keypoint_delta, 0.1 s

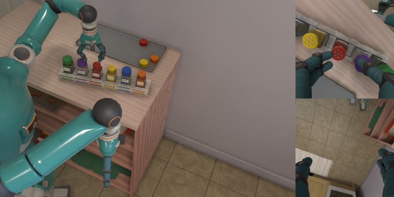R -53 797 430, 0 100 0, 2 0 100, 126, tips 0 -75 146, 12 74 147, -12 74 147. L -183 912 1010, 1 100 0, -98 1 -20, 48, tips 0 33 145, 12 -32 147, -12 -32 147. Base. Camera 1947, 6 76 65, 100 -8 0

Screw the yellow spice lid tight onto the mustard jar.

R501500500499501501499501501 L501500500495501500503501502t500500500i500500500m500500500 B551482515
